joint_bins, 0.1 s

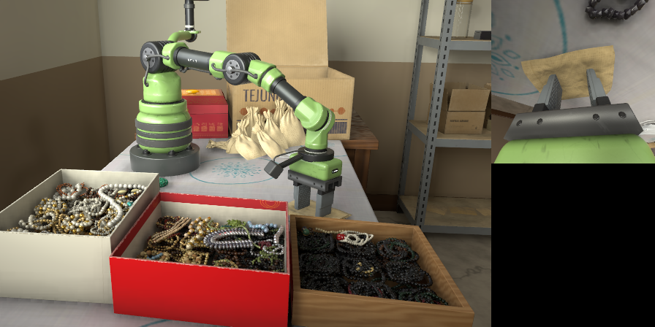R joints 36 86 34 -20 71 78, 363 -263 14, 0 0 -100, -72 69 -1, 44. Camera 286 -1134 383, -6 95 -31, 100 7 1

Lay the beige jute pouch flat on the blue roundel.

128 127 131 129 126 129 121
